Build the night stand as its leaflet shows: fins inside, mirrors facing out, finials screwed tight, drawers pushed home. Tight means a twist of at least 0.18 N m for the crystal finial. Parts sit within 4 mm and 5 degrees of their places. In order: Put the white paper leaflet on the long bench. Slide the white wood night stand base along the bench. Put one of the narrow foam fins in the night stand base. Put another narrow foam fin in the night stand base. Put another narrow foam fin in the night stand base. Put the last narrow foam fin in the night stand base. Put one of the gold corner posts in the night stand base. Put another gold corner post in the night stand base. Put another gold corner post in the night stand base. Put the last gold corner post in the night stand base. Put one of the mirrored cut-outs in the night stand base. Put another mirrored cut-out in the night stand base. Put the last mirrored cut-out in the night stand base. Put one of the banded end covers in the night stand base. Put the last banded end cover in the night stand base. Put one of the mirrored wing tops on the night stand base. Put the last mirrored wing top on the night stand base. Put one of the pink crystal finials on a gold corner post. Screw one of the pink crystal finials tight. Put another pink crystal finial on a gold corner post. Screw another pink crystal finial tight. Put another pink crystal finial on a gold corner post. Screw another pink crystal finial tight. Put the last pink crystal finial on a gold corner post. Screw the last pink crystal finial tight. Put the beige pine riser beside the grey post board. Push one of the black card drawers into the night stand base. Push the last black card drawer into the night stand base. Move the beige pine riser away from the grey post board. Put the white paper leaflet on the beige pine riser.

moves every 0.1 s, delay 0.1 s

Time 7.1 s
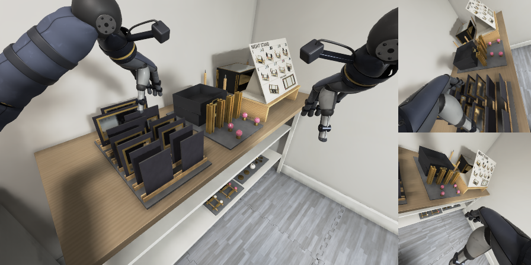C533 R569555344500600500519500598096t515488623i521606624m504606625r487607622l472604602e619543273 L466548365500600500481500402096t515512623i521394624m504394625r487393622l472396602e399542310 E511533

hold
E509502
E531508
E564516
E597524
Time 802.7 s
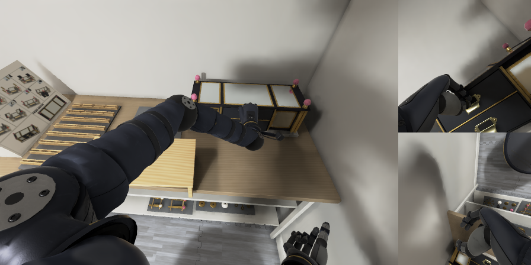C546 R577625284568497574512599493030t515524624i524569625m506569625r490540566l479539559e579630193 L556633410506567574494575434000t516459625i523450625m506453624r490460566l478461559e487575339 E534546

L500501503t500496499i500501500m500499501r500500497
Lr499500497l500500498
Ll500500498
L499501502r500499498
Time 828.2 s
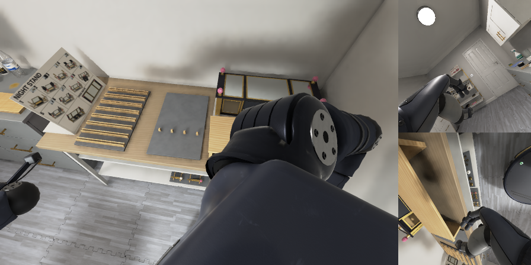C555 R550672313449496586509599510031t515524625i524569625m506569626r490540566l479539560e590590313 L345617286425566506566575495030t515476625i524431626m506431625r490460566l479461560e384562216 E443555

B539500500
B546500500
B552500500
B557500500
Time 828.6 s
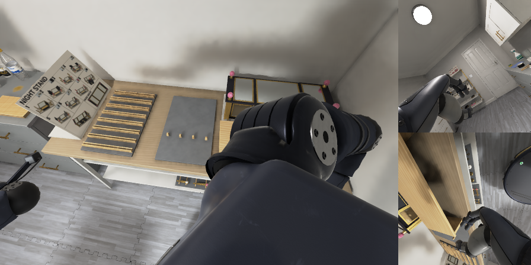C555 R551672313449496586509599510031t515524625i524569625m506569626r490540566l479539560e593590312 L345617286426567506566575495030t515476625i524431626m506431625r490460566l479461560e387562214 E443555

B562500500
B566500500
B569500500
B571500500
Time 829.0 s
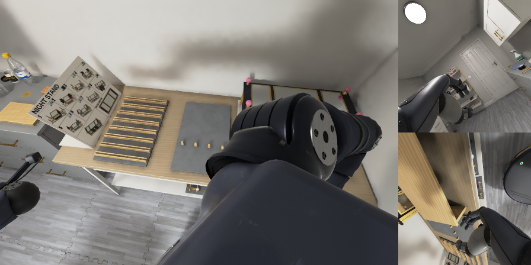C555 R551672313449496586509599510031t515524625i524569625m506569626r490540566l479539560e590590314 L345617286426567506566575494030t515476625i524431626m506431625r490460566l479461560e384562216 E443555

B572500500
B571500500
B570500500
B567500500
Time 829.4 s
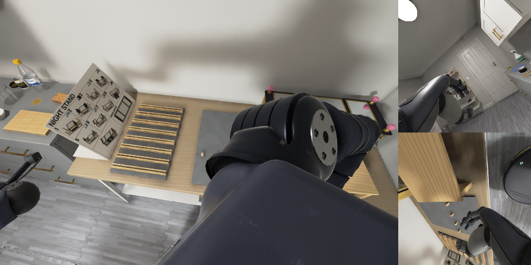C555 R551672313449496586509599510031t515524625i524569625m506569626r490540566l479539560e593590312 L345618286426567506566574494030t515476625i524431626m506431625r490460566l479461560e387562214 E443555

B564500500
B559500500
B554500501
B548500501
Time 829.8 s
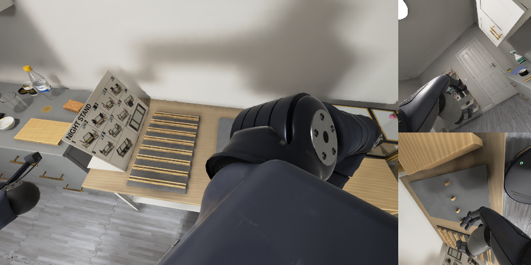C555 R551672313449496586509599510031t515524625i524569625m506569626r490540566l479539560e591590313 L345618286426567506567574494030t515476625i524431626m506431625r490460566l479461560e386562215 E443555

B541500500
B534500500
B526500500
B517500500
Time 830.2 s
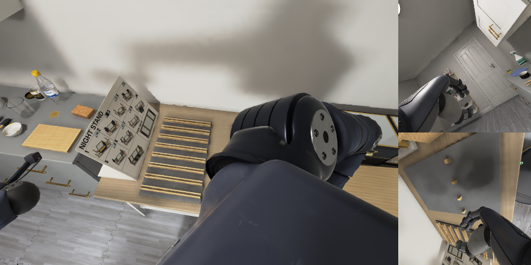C555 R551672313449496586509599510031t515524625i524569625m506569626r490540566l479539560e593590312 L345618286426567506567574494030t515476625i524431626m506431625r490460566l479461560e387562214 E443555

B508500500
B502500497
B500500489
B500500477
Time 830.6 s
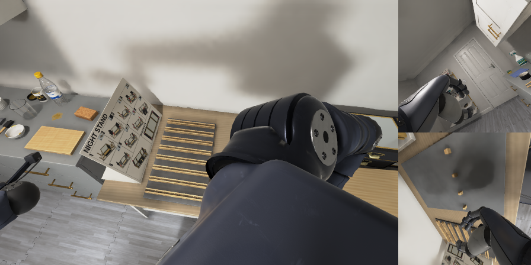C555 R551672313449496586509599510031t515524625i524569625m506569626r490540566l479539560e594590311 L345618286426567506566574494030t515476625i524431626m506431625r490460566l479461560e387562215 E443555

L500501502 B500500465
B500500455
B500500446
R502500500 B500500439
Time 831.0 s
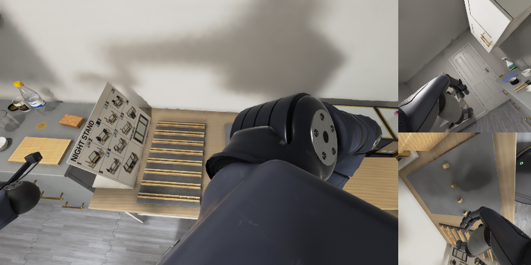C555 R551672313449496586509599510031t515524625i524569625m506569626r490540566l479539560e593590312 L345618286426567506567574494030t515476625i524431626m506431625r490460566l479461560e388562214 E443555

R502500499 L502498500 B500500432
B500500427
B500500423
R500500500 L500501501 B500500421
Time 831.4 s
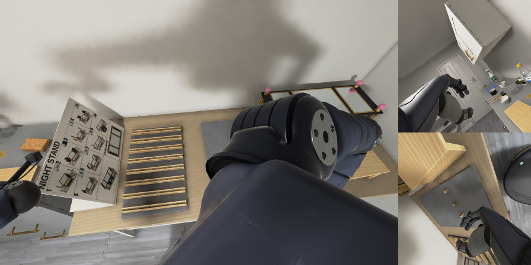C555 R551672313449496586509599510031t515524625i524569625m506569626r490540566l479539560e596590309 L345617287426567506566575494030t515476625i524431626m506431625r490460566l479461560e387562218 E443555

B500500420
B500500421
B500500424
B500500429
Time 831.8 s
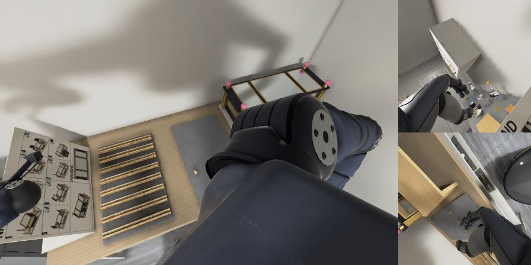C555 R551672313449496586509599510031t515524625i524569625m506569626r490540566l479539560e596590309 L345618287426567506566575494030t515476625i524431626m506431625r490460566l479461560e387562218 E443555

B500500436
L499500499 B500500444
B500500452
L499500498 B500500461
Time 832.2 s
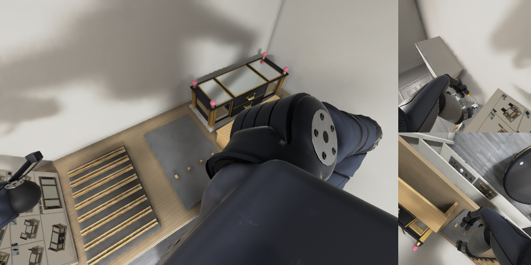C555 R551672313449496586509599510031t515524625i524569625m506569626r490540566l479539560e593590311 L345618287426567506566575494030t515476625i524431626m506431625r490460566l479461560e387562215 E443555

R499500500 B500500472
B500500484
R498499500 L499500498
R499499500
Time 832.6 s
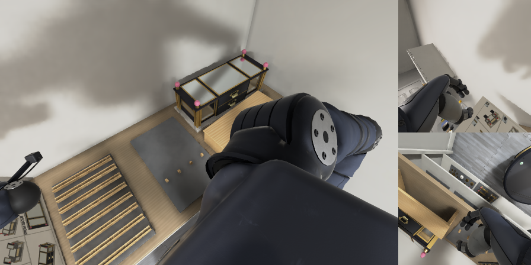C555 R551672313449496586509599510031t515524625i524569625m506569626r490540566l479539560e593590311 L345618286426567506566575494030t515476625i524431626m506431625r490460566l479461560e387562214 E443555

hold
hold
hold
hold
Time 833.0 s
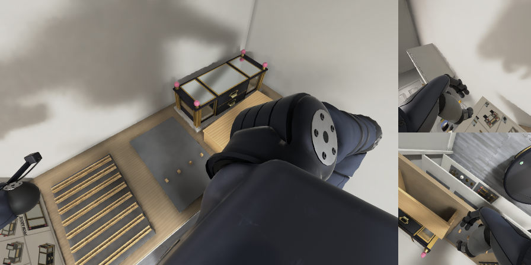C555 R551672313449496586509599510031t515524625i524569625m506569626r490540566l479539560e593590312 L345618286426567506566575494030t515476625i524431626m506431625r490460566l479461560e387562214 E443555

E509498
E532495
E564490
E597484
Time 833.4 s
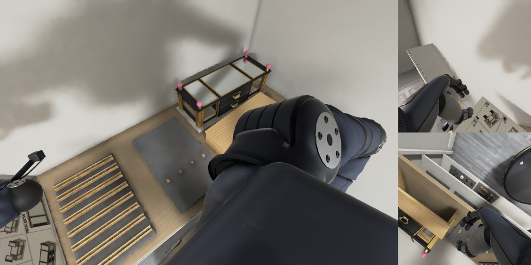C554 R557672309455496589510599509031t515524625i524569625m506569626r490540566l479539560e598590305 L349618296426567511566575490030t515476625i524431626m506431625r490460566l479461560e386562222 E447554

E624480
E642477
E650476
E645476
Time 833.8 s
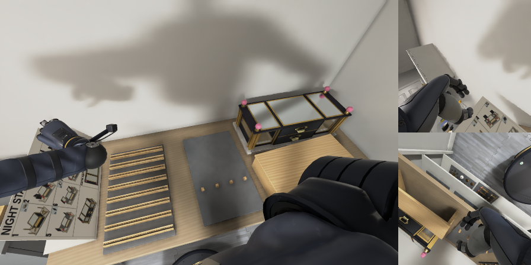C550 R584674276498496600513599504031t515524625i524569625m506569626r490540566l479539560e620591255 L391619354438567541555575463030t515476625i524431626m506431625r490460566l479461560e393563270 E473550

E630479
E604483
E570489
hold
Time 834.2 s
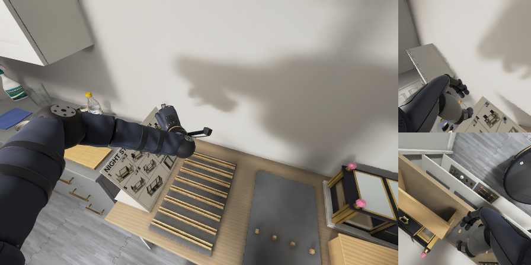C545 R595675222553496585513599497031t515524625i524569625m506569626r490540566l479539560e613593184 L477621392471567569526575438030t515476625i524431626m506431625r490460566l479461560e432565322 E506545

hold
hold
hold
hold
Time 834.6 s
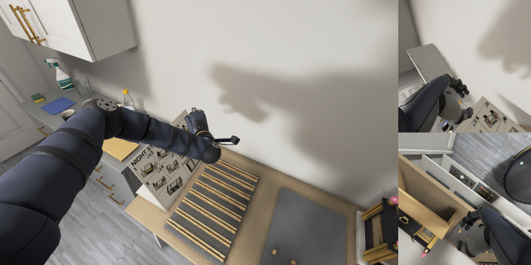C543 R593676209564496577512599495031t515524625i524569625m506569626r490540566l479539560e606593169 L498622394480567572517575436030t515476625i524431626m506431625r490460566l479461560e444566330 E513544

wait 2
L497499501495497499500t500498500i500502500m500502500
L492499503490494497500
L483498506485490494500
L474498509480487492500
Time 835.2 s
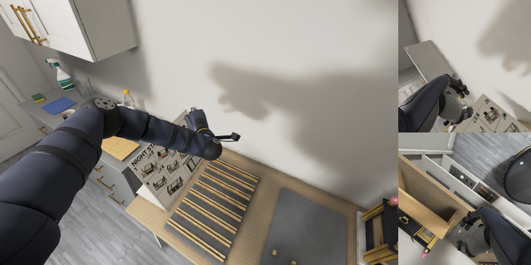C543 R593676209564496577512599495031t515524625i524569625m506569626r490540566l479539560e606593169 L495622394478574564524567430026t515474625i524432626m506433625r490460566l479461560e441564330 E513544

L465498512475485489500e476488499
L459500513472483486500e475489498
L456502514472481483500e476493497
L454503514473481481500e477498496
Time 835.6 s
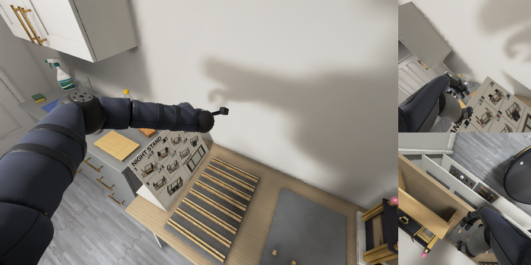C543 R593676209564496577512599495031t515524625i524569625m506569626r490540566l479539560e606594169 L480623398483595527551532420026t515474625i524433626m506433625r490460566l479461560e431561329 E513544

L454505514475482479500e480501496
L454508513476482477500
L455512512478482476500
L458517511481482476500
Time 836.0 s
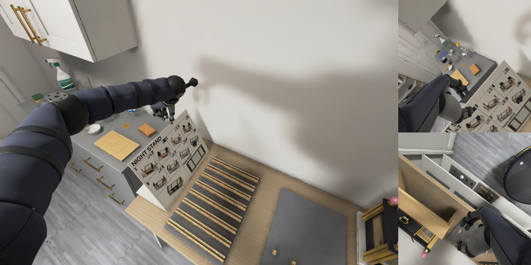C543 R593676209564496577512599495031t515524625i524569625m506569626r490540566l479539560e606594169 L462625402513599489574483435026t515474625i524433626m506433625r490460566l479461560e425563327 E513544

L470524507485485480500
L484530503490489485500
L497528498495494492500
L505521496
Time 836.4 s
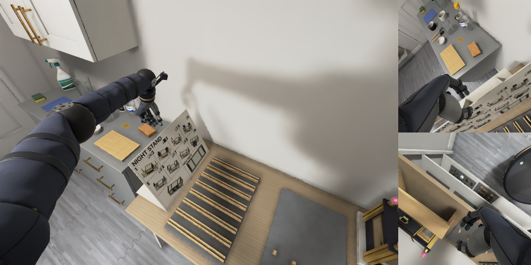C543 R593676209564496577512599495031t515524625i524569625m506569626r490540566l479539560e607594169 L452636404543587475575451456026t515474625i524433626m506433625r490460566l479461560e430570327 E513544

L506511497500500500500
L502504498
hold
hold
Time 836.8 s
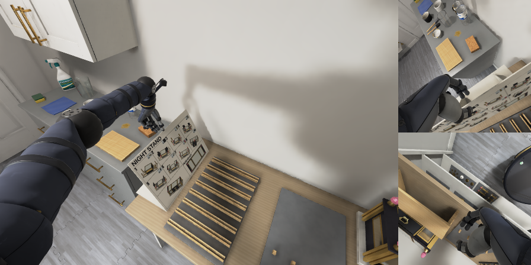C543 R593676209564496577512599495031t515524625i524569625m506569626r490540566l479539560e606594169 L454640403543587475575450457026t515474625i524433626m506433625r490460566l479461560e430571327 E513544

L503507498
L507514496
L510519494
L511519493
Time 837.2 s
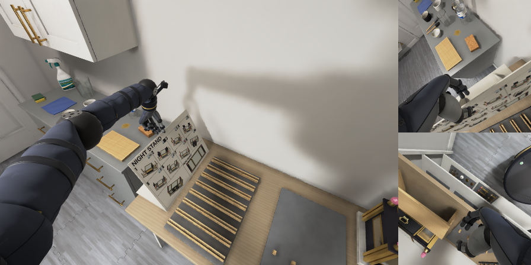C543 R593676209564496577512599495031t515524625i524569625m506569626r490540566l479539560e606593169 L456644402543587475575450457026t515474625i524433626m506433625r490460566l479461560e431574326 E513544

L510518494
L508516495
L504509498
L502503499
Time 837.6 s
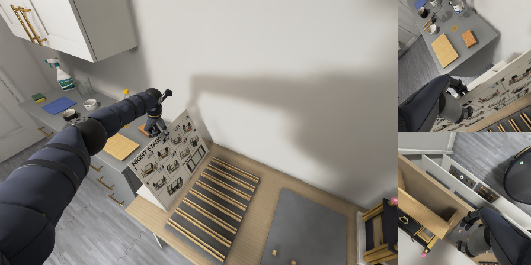C543 R593676209564496577512599495031t515524625i524569625m506569626r490540566l479539560e606593169 L459651400543587475575450457026t515474625i524433626m506433625r490460565l479461560e432577326 E513544

Lr500500502
Lt500495500i500505500m500504501
Lt500494500i500506500m500505501
Lt500494500i500506500m500505500
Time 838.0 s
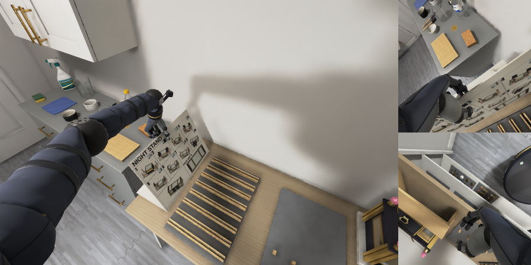C543 R593676209564496577512599495031t515524625i524569625m506569626r490540566l479539560e606594169 L459651400543587475575450457021t515471625i524435626m506435626r490460565l479461560e432577326 E513544

Lt500494500i500506500m500507500
Lt500494500i500506500m500506500
Lt500494500i500506500m500506500
Lt500494499i500506499m500507499
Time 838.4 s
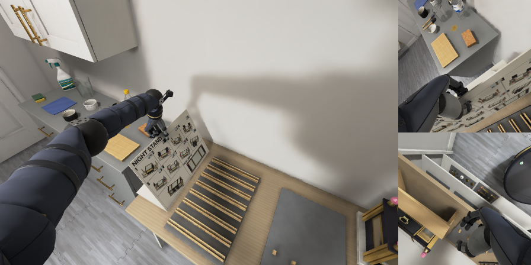C543 R593676209564496577512599495031t515524625i524569625m506569626r490540566l479539560e606594169 L459651400543587475575450457006t515464625i524443626m506443626r490460565l479461560e432577326 E513544

Lt500497499m500504499
Lt501491497i499503499m499503498r500500501l500500499
L501503500t502479491i497508496m499507495r500499498l500500498
Lt504469485i496513494m499512492r500500497l501500497
Lt504469484i497513494m499512493r500500497
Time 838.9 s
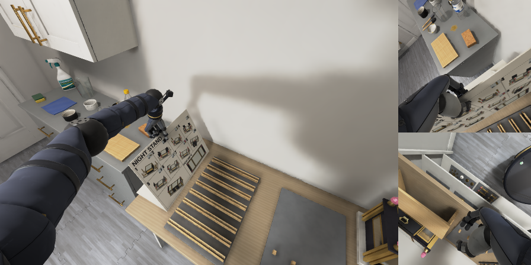C543 R593676209564496577512599495031t515524625i524569625m506569626r490540566l479539560e606594169 L460651400543587475575450457000t515461624i523448625m506448624r490459563l479461558e432577326 E513544

Li497513494r500500497l501499497
L501501499t504470485
L506499497502500502500r500500497l500500498e493494501
L512495493503500506500i498514493m501513493r500499497l500500498e491493499
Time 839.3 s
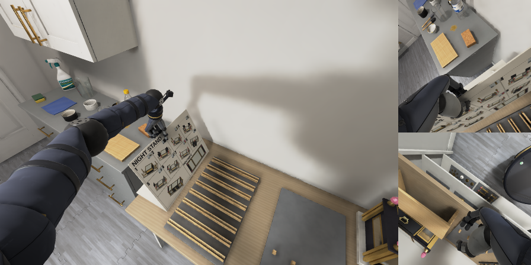C543 R593676209564496577512599495031t515524625i524569625m506569626r490540566l479539560e606594169 L460651399543587475575450457000t514459624i521447625m504447624r490459560l479460555e431576326 E513544

L522489486505500510500e491492500
L529482483507499512500i499515493r499499498l500499498e496490502
L529471483507499512500e500483504
L525458486506500510500e502477505
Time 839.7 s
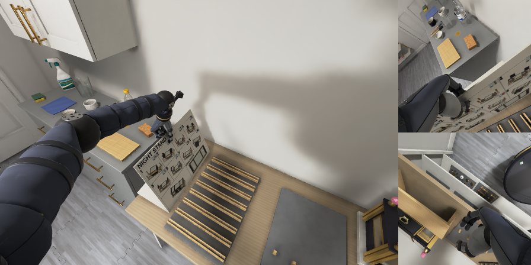C543 R593676209564496577512599495031t515524625i524569625m506569626r490540566l479539560e607593169 L469646394530594483582466453000t514459624i520447625m504447624r490458557l479460552e429571327 E513544

L514447492503500506500t505471486r500499499l500499499
L504442496
L500445488
L502452475
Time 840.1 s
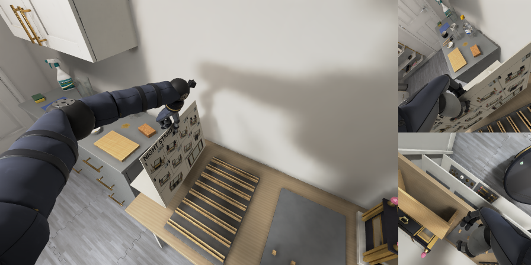C543 R593676209564496577512599495031t515524625i524569625m506569626r490540566l479539560e606594169 L474627391522597488584475452000t514459624i520447625m504448624r490458556l478459551e427564328 E513544

L505465460e477484494
L507477449t503471485m501512493e477489493
L507487448e482494494
L506493454e487499495
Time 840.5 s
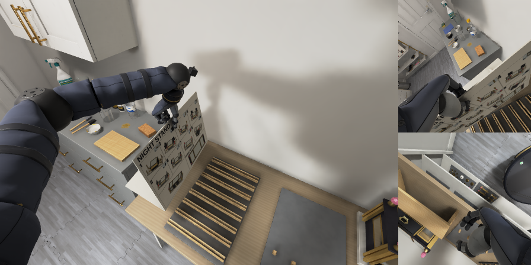C543 R593676209564496577512599495031t515524625i524569625m506569626r490540566l479539560e606594169 L476611373523597488584475452000t514459624i520447625m506448624r490457556l478459551e417556325 E513544

L504497465e490500496
L503499476e494495498
L502500488e497494499
hold
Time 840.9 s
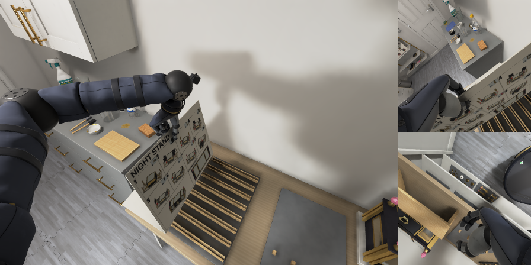C543 R593676209564496577512599495031t515524625i524569625m506569626r490540566l479539560e606594169 L478610360523597488584475452000t514459624i520447625m507447624r490457556l478459551e414555324 E513544

hold
L500499500
B500500501
B500500510
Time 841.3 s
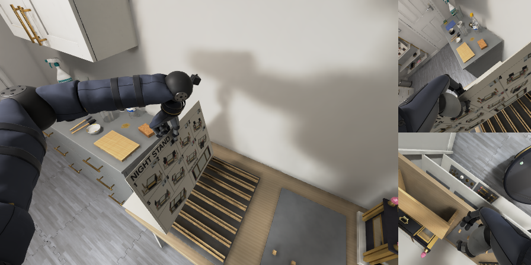C543 R593676209564496577512599495031t515524625i524569625m506569626r490540566l479539560e606593169 L478610359523597487584474452000t514459624i520447625m507447624r490457556l478459551e414555323 E513544

B500500527
R500500501 L498499500 B500500545
Lt502472486 B500500557
B500500560
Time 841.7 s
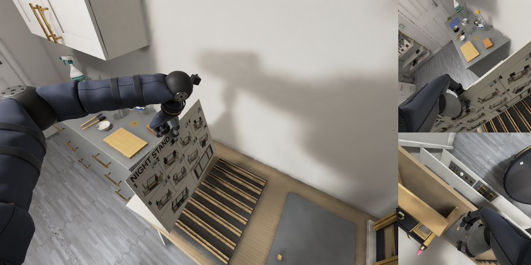C543 R593676209564496577512599495031t515524625i524569625m506569626r490540566l479539560e607593172 L478610359522597487584474452000t514459624i520447625m507447624r490457556l478459551e411555322 E513544

B500500556
L500499499 B500500544
B500500528
B498500510
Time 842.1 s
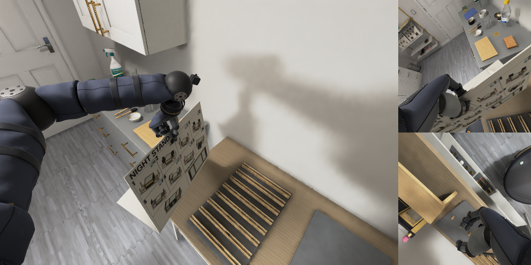C543 R594676209564496577513599495031t515524625i524569625m506569626r490540566l479539560e607593170 L478610359523597487584474452000t514459624i520447625m507447624r490457556l478459551e413555323 E513544

R501500498 L503499499 B488500500
R500500498 B474500498
B460500500
B449500501
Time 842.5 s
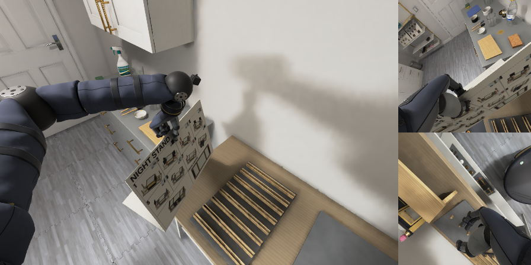C544 R593676208564497577512599494031t515524625i524569625m506569626r490540566l479539560e605593164 L478611358523597487584474452000t514459624i520447625m507447624r490457556l478459551e412555318 E513544

B443500501
B442500501
L501499501 B446500501
B455500500
